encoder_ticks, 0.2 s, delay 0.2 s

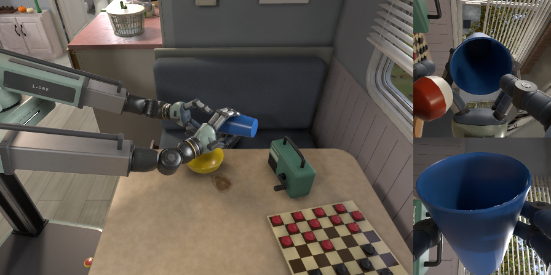R joints -18 74 238 116 -36 -126, 807 219 241, 64 77 4, -10 3 99, 59, tips 0 -42 145, 12 35 147, -12 34 146. L joints 20 66 107 126 -51 48, 728 252 228, 93 -34 16, -15 5 99, 63, tips 0 26 144, 12 -54 147, -12 -54 147. Torso joints 644. Camera 845 -494 760, -13 77 -63, 99 16 -1
1838,2896,238,3373,1637,616,59,0,-42,145,12,35,147,-12,34,146,2275,2794,107,3478,1464,2598,63,0,26,144,12,-54,147,-12,-54,147,644

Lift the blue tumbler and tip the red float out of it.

1838,2895,237,3374,1637,616,44,0,-33,144,12,27,146,-12,28,146,2275,2794,107,3478,1464,2598,43,0,4,134,12,-55,147,-12,-55,147,644
